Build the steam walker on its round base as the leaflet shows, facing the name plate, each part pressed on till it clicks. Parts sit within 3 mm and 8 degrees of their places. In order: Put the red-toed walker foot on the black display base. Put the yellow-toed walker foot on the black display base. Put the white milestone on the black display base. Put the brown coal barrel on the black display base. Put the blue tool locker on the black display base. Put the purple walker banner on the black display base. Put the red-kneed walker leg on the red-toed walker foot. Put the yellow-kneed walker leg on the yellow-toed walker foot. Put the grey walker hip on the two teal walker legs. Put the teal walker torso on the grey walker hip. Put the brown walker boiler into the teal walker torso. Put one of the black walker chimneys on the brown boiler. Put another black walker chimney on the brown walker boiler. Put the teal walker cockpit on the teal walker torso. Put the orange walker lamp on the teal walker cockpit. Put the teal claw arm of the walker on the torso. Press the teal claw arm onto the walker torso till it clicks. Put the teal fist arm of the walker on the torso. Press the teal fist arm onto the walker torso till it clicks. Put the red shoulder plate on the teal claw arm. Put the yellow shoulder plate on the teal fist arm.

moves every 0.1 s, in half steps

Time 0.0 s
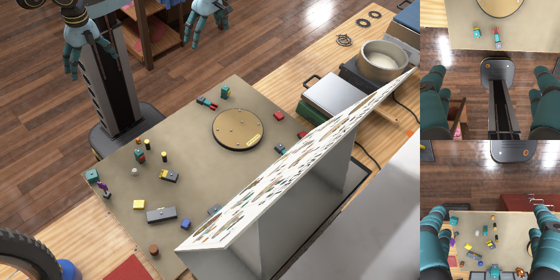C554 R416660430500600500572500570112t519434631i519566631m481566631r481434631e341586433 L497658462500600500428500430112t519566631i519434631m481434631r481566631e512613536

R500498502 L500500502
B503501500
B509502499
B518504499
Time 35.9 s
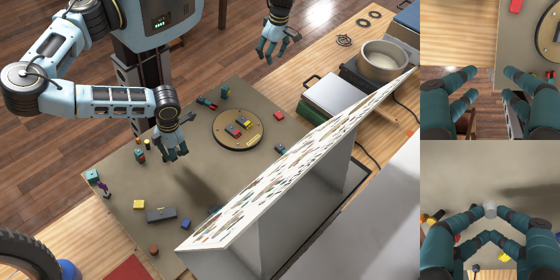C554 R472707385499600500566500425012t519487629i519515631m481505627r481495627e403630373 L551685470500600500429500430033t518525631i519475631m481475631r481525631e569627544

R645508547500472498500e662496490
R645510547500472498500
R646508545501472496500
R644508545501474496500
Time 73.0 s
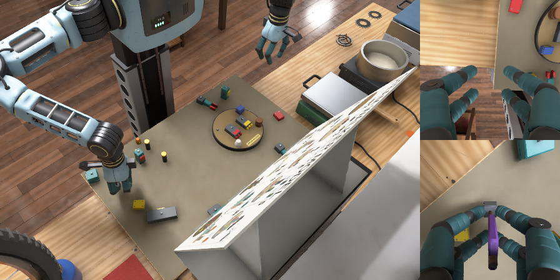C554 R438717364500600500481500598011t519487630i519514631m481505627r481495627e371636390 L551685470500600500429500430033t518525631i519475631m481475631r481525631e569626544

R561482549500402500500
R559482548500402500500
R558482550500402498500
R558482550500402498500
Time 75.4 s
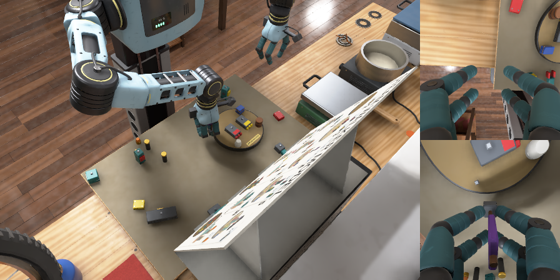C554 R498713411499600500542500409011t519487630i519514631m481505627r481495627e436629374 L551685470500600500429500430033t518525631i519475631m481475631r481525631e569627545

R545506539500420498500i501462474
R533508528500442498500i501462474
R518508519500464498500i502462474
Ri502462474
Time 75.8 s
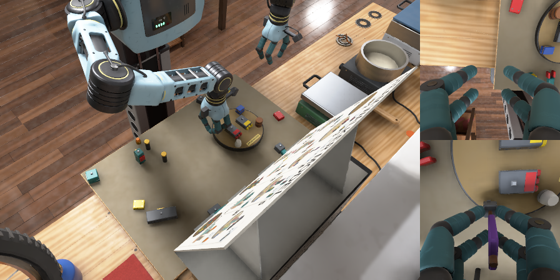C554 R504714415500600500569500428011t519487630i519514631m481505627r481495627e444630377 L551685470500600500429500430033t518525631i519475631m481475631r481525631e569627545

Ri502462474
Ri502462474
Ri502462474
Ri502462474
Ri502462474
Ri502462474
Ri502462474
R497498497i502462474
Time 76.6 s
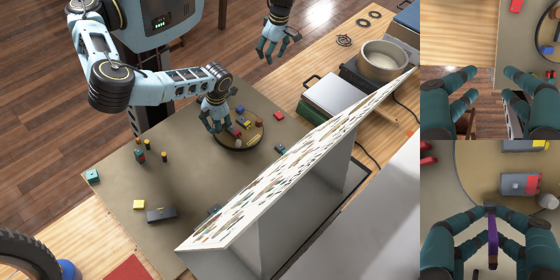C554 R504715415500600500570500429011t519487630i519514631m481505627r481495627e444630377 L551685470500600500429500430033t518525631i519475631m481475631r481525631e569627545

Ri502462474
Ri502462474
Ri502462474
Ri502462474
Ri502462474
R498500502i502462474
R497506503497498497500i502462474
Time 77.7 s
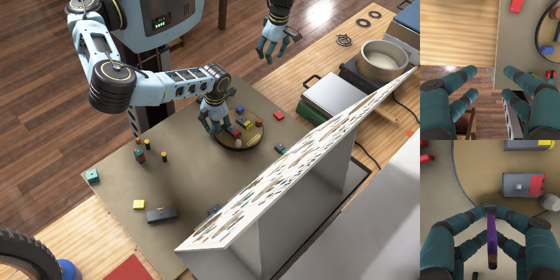C554 R504717416501600498571498429011t518487630i519514631m481505627r481495627e445631377 L551685470500600500429500430033t518525631i519475631m481475631r481525631e569627545

R498510500i502462473
R498512500i502462473
R498514502i502462474
R498514502i502462474
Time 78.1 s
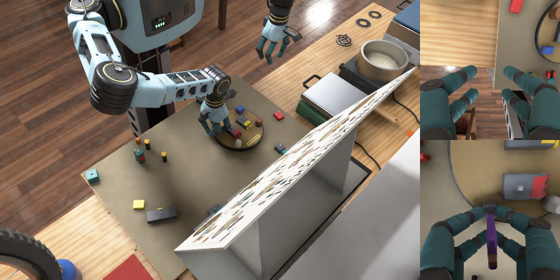C554 R504719415501600498571498429011t518487630i519514630m481505627r481495627e445632378 L551685470500600500429500430033t518525631i519475631m481475631r481525631e569627545

R496516501i502462473
R496518499i502462474
R496522499t501524488i502462474
R496522499i502463474
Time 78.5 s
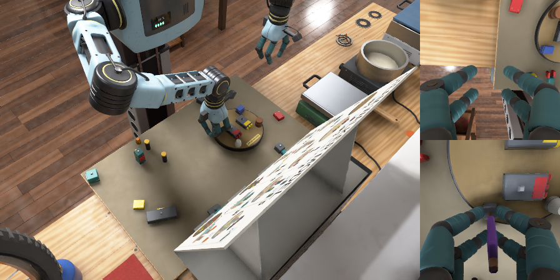C554 R504720415502600498571497429011t518487630i519514630m481505627r481495627e445633377 L551685471500600500429500430033t518525631i519475631m481475631r481525631e569627545

R498522500t501525486i500463475
hold
R498518500498500502500
R498512500
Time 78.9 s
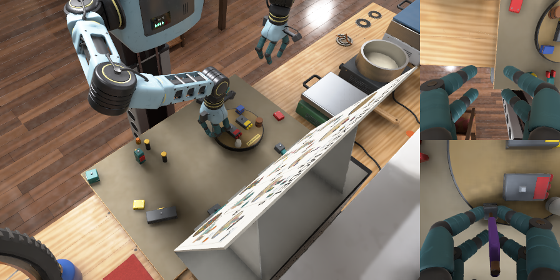C554 R504720416503600498571497430011t518488629i519514630m481505627r481495627e445633377 L551685470500600500429500430033t518525631i519475631m481475631r481525631e569627544

R498504500
R498498500
R498494500
R498494500
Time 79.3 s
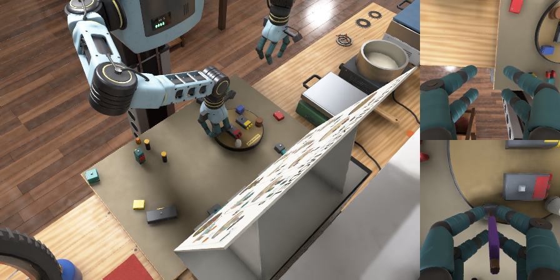C554 R504720415502600498571497430011t518487629i519514630m481505627r481495627e445633377 L551685470500600500429500430033t518525631i519475631m481475631r481525631e569627544

hold
hold
Rt500519492i500470484m500479487r500521487
R498494500t500507498i500489496m500492496r500508496
Rt500499500i500501500m500501500r500499500
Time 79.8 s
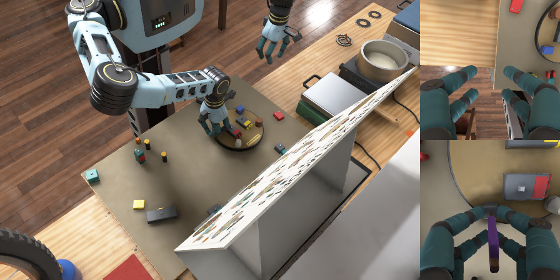C554 R504719415502600497571497430012t518487630i519515631m481505627r481495627e445632378 L551685470500600500429500430033t518525631i519475631m481475631r481525631e569627545

R498494500t500497500i500503500m500503500r500497500
R498494500t500496499i500505499m500505500r500495500
R498494502t500490500i500510500m500513502r500487502
R498496502t500490501i500507501m500514503r500486503
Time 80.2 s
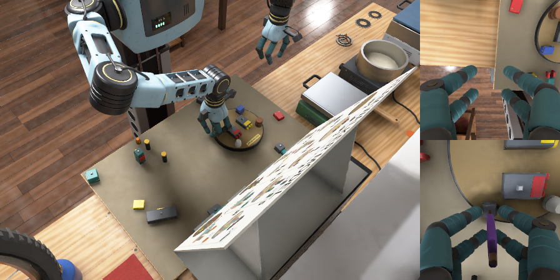C554 R504718415502600497571497429020t518482630i519519630m481509628r481491628e445632377 L551685470500600500429500430033t518525631i519475631m481475631r481525631e569627545

R498492502t500494501i500505501m500513503r500488503
R498480500r500492502
R496460499500502500500m500505501
R493430496500512500500e484458496
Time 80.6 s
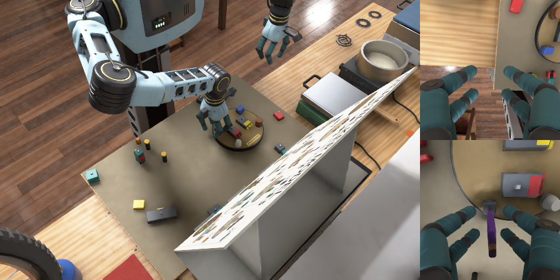C554 R504716415502600497571497429034t518475631i519525631m481523631r481477631e444631377 L551685470500600500429500430033t518525631i519475631m481475631r481525631e569627545

R489402493502526498500
R484388490502542498500r500499500
R481390485502558498500
R476422478502576498500
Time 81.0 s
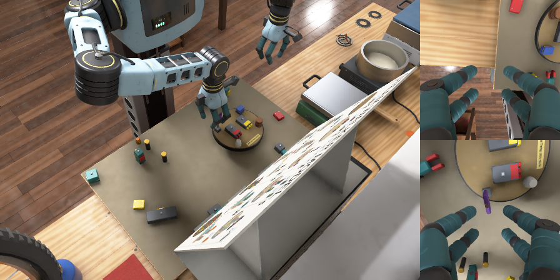C554 R502699414503600498555497417034t518475631i519525631m481525631r481475631e438622376 L551685470500600500429500430033t518525631i519475631m481475631r481525631e569627545

R473456473503590497500
R472488469503600497500
R471502467501602494500
R469510464501604494500e461498493
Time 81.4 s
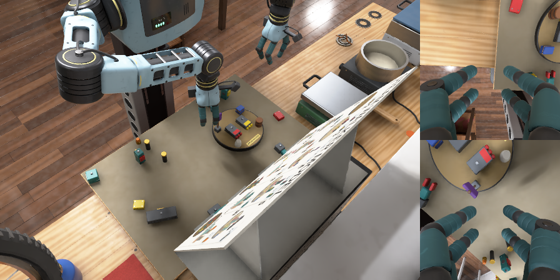C554 R498694409504600498505498400034t518475631i519525631m481525631r481475631e431620374 L551685470500600500429500430033t518525631i519475631m481475631r481525631e569627545

R468510462499604494500
R466510459499604496500
R465510457497604495500
R463512457497602495500
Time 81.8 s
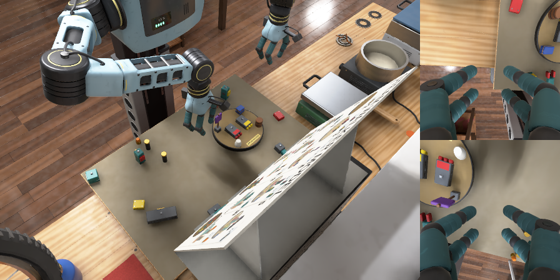C554 R494696403505600495454498411034t518475631i519525631m481525631r481475631e424620373 L551685470500600500429500430033t518525631i519475631m481475631r481525631e569627545

R459512456497602495500
R457510455495604497500e458504497
R452510456495604497500e459504499
R450510458494604499500e463504500
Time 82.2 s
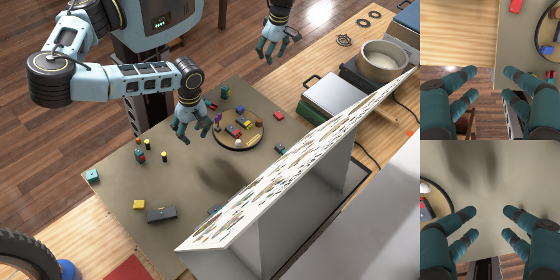C554 R486698395503599490409499458034t518475631i519525631m481525631r481475631e416621373 L551685470500600500429500430033t518525631i519475631m481475631r481525631e569627545

R446512459494602499500e459508501
R443512462494604501500e461508501
R441510464494604501500e460510503
R439510470493604503500e462508504
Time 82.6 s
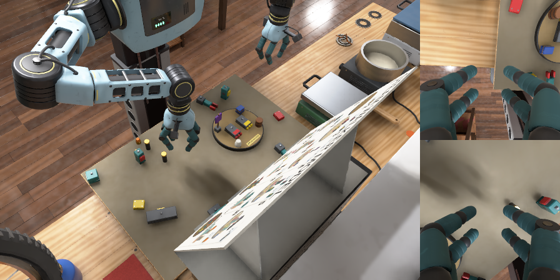C554 R477700388497599487401499516034t518475631i519525631m481525631r481475631e409623373 L551685470500600500429500430033t518525631i519475631m481475631r481525631e569627545

R438510474493602503500e460508505
R437510480493602503500
R436510483495604505500
R437510488495604505500
